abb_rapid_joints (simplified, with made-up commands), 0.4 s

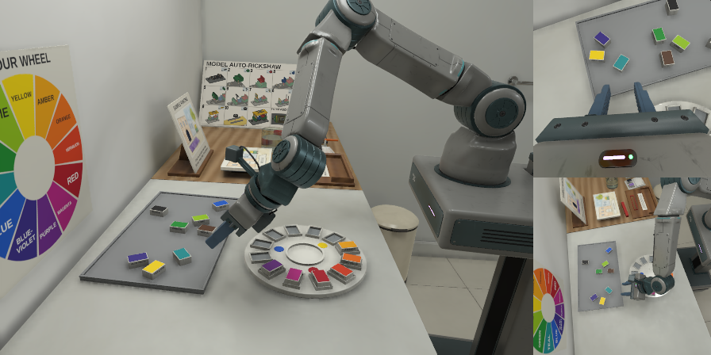R joints -7 60 49 101 74 -64 122, 595 308 87, 63 -14 -76, -19 -98 2, 39. Torso joints 536. Base. Camera 421 924 463, 13 -92 -37, -99 -16 4
MoveAbsJ [-6.6,60.0,48.6,101.3,74.3,-63.7,122.1], v10, fine, tool0;
g_MoveTo 39.3;
Set_torso [535.8];
Set_base [0.0,0.0,0.0];

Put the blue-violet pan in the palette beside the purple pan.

MoveAbsJ [-0.7,61.9,48.6,95.7,68.0,-48.4,103.5], v200, fine, tool0;
Set_base [0.1,0.0,0.0];
